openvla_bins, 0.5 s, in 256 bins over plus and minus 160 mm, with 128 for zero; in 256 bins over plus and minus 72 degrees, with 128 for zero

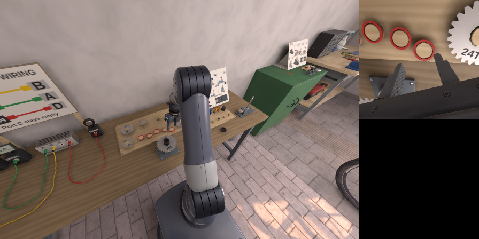R -53 47 825, -15 73 66, 71 -38 59, 53. Base. Camera 688, 0 -69 -72

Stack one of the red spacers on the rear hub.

126 132 142 135 134 114 122 128 128 128
